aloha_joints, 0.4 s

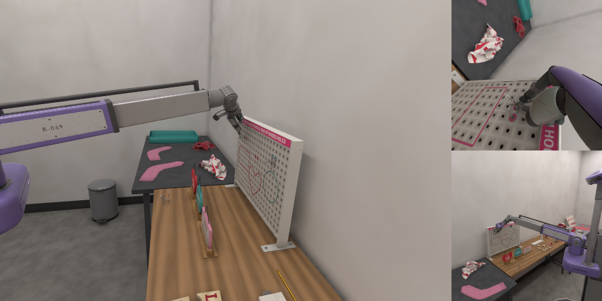R joints 5 99 303 33 -59 -92, 961 11 352, 55 -18 -82, 36 93 4, 13, tips 23 42 120, 21 58 122, 4 83 123, -8 25 75, -17 29 66. Torso joints 694. Base. Camera 276 -807 567, 57 77 -29, 81 -58 6
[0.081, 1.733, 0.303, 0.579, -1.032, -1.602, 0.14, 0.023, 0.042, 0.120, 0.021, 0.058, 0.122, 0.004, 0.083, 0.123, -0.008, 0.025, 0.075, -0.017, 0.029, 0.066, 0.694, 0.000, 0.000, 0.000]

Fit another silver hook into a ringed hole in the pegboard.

[0.080, 1.730, 0.303, 0.573, -1.013, -1.617, 0.00, 0.023, 0.046, 0.119, 0.021, 0.056, 0.121, 0.004, 0.083, 0.123, -0.008, 0.025, 0.075, -0.017, 0.029, 0.066, 0.694, 0.000, 0.000, 0.000]
